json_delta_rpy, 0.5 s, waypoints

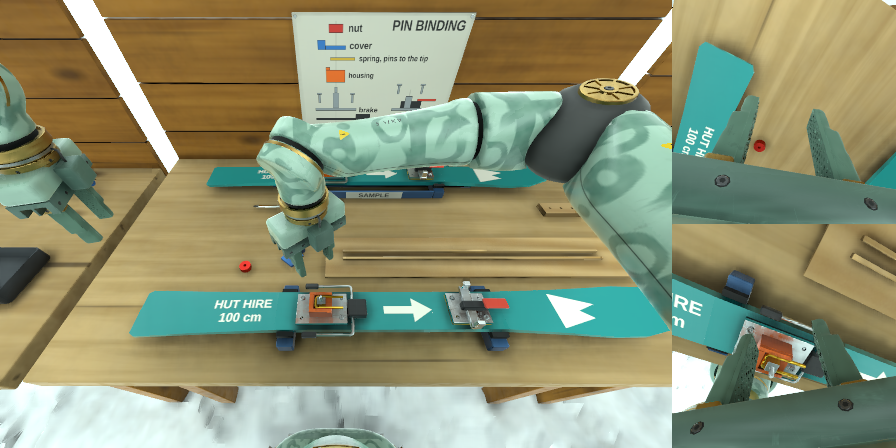R 404 39 122, -6 -4 -100, 61 -79 0, 48. L 428 391 196, -1 1 -100, 97 25 0, 44. Base. Head 0 49. Camera 154 0 506, 66 0 -75, 0 -100 0

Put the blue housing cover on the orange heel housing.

{"right": {"position": {"x": 46.8, "y": 35.6, "z": -40.9}, "rotation": {"roll": 1.0, "pitch": -2.1, "yaw": -41.7}}, "left": {"position": {"x": -0.1, "y": -0.2, "z": 0.1}, "rotation": {"roll": -0.1, "pitch": 0.1, "yaw": 0.0}}, "base": {"forward": 0.0, "left": -0.1, "turn_left": 0.0}}
